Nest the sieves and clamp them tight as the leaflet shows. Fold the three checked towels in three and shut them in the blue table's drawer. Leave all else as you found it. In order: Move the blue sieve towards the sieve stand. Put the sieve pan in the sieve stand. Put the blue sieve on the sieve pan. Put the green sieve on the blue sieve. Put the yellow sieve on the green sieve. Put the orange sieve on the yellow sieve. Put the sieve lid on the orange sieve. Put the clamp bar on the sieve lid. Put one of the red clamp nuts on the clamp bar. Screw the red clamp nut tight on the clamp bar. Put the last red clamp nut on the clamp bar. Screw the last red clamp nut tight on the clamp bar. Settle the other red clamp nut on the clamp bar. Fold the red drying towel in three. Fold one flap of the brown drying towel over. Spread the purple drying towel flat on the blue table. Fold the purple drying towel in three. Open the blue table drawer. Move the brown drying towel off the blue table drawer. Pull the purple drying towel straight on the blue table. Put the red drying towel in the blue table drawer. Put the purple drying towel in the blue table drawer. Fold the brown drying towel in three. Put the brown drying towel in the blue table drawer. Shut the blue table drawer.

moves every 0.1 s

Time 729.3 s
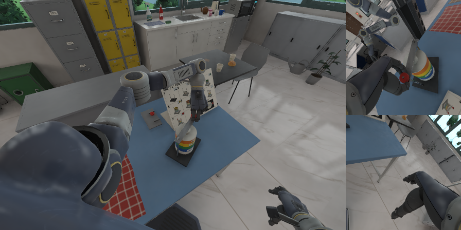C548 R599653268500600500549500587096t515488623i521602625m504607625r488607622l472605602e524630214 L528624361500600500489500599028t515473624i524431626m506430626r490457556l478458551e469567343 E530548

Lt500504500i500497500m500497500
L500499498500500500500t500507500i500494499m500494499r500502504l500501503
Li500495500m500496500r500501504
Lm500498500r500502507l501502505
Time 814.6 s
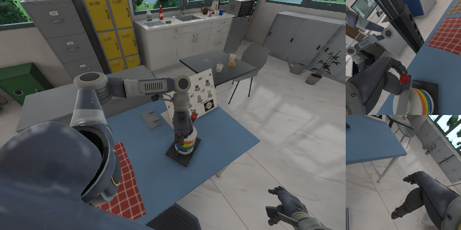C548 R599654268500600500549500587096t515488623i521602625m504607625r488607622l472605602e525630214 L507624327500600500492500600023t515473624i524436625m507433625r490457555l478458551e435565338 E530548

Lt500501500i500499500m500499500
Lt500502500i500498500m500498500
L500499499t500503500i500497500m500497500
Lt500504500i500496500m500496500
Lt499507500i500492500m500494500r500502504l501502504
Ll500501503
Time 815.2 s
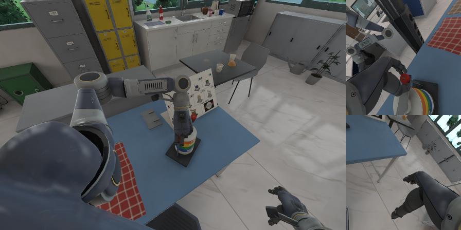C548 R599654268500600500549500587096t515488623i521602625m504607625r488607622l472605602e524630213 L507624327500600500492500600035t515478624i524429626m507427626r490458557l478459552e435565338 E530548

Li499496500r500502507l501502505
Lt500501500r500500504l500500503
Lr500500504l500500503
Ll500500502
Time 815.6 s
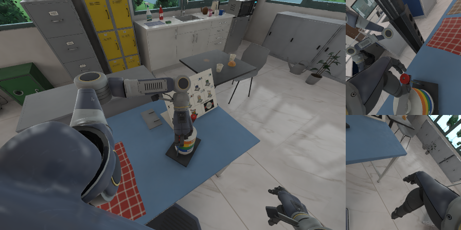C548 R599654268500600500549500587096t515488623i521602625m504607625r488607622l472605602e524630214 L507624327500600500492500600042t515482624i524425626m507424626r490459563l478460556e435565338 E530548

Lr500500502
Lr500500502l501500501
Ll501500501
L500499498500499500500r500501501
L500499498500495500500l500501501
L500499499500490500500e492499497
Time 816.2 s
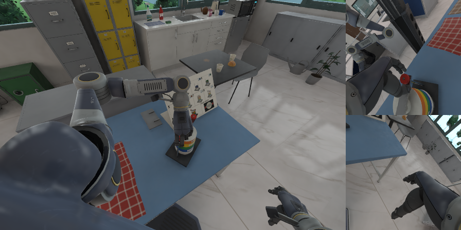C548 R599654268500600500549500587096t515488623i521602625m504607625r488607622l472605602e524630213 L507624327500600500489500599042t515482624i523425626m507424626r490460566l479461559e434565338 E530548

L500500499500480500500
L500500498500470500500e472501487
L500499498500462499500e466498482
L500499498500457499500
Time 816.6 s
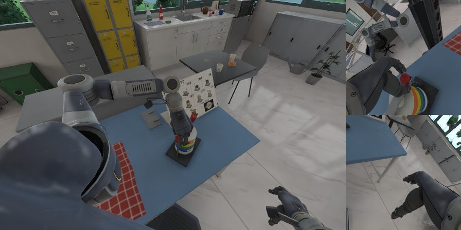C548 R599653268500600500549500587096t515488623i521602625m504607625r488607622l472605602e525630213 L507623327500600500449500586042t515482624i523425626m507424626r490460566l478461560e423565333 E530548

L500499498500455500500e465494476
L501499498500455500500e469486476
L502499498500455500500
L502499499500456500500e482469482
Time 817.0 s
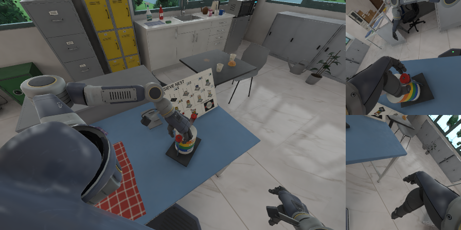C548 R599653268500600500549500587096t515488623i521602625m504607625r488607622l472605602e525631214 L507623327499600500406499535042t515482624i523425626m507424626r490460566l478461560e410559323 E530548

L502499499500462499500e495457489
L501499498500468499500e503461494
L501500498500471500500e501481497
L501500498499472500500e497508499
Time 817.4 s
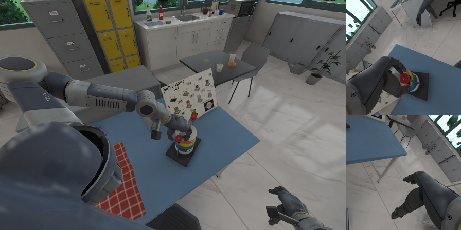C548 R599653268500600500549500587096t515488623i521602625m504607625r488607622l472605602e525631214 L508623326499600500401499485042t515482624i523425626m507424626r490460566l478461560e409545319 E530548

L501499499500472499500e493531500
L501499500501470499500
L501499500500466500500
L502499501500460500500
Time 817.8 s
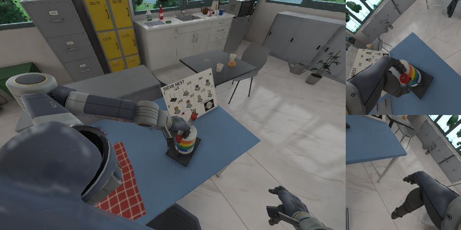C548 R600653268500600500549500587096t515488623i521602625m504607625r488607622l472605602e525631214 L508623326500600499418500443042t515482624i523425626m507424626r490460566l478461560e409558321 E530548

L502499501501455500500
L502499501500453500500e555530536
L501499500500454501500
L500500500500454502500e569506531
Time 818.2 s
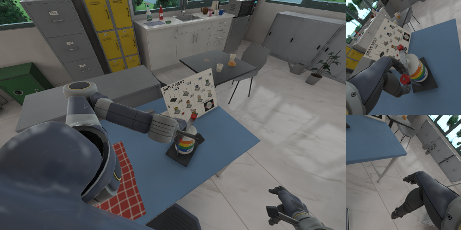C548 R599653268500600500549500587096t515488623i521602625m504607625r488607622l472605602e525631214 L508623327502600499464500407042t515482624i523425626m507424626r490460566l478461560e429572335 E530548

L500501499500454502500e569485526
L500499500500454501500e560473518
L500499500500457501500e549473510
L499499499500462501500e538475505
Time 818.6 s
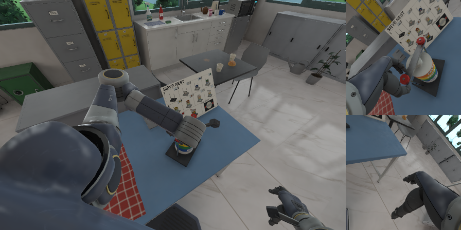C548 R599653268500600500549500587096t515488623i521602625m504607625r488607622l472605602e524631214 L508623327501600500538499407042t515482624i523425626m507424626r490460566l478461560e454564343 E530548

L499499499500471501500e527477501
L500499500500481501500e517481500
L500500500500490500500e509487499
L499499499500496500500
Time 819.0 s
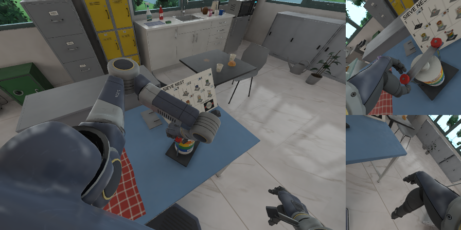C548 R599653268500600500549500587096t515488623i521602625m504607625r488607622l472605602e524630214 L508623328500600500565500424042t515482624i523425626m507424626r490460566l478461560e462556343 E530548

hold
hold
L500500499t500499500i500501500m500501500
Lt500491500i500510500m500510500
Lt500497500i500502500m500502500
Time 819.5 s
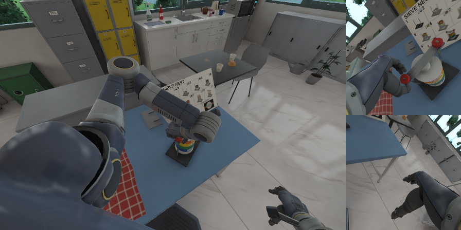C548 R599653268500600500549500587096t515488623i521602625m504607625r488607622l472605602e525631214 L508623327500600500565500424037t515479624i524428626m507427626r490460566l478461560e462556343 E530548

Lt501491499i500505499m499505499r500500498l501499499
Lt500497500i500505500m500505500r500499500l501500500
Lt500497500i500505500m500505500r500500501
Lt500501500i500499500m500501500r500500501
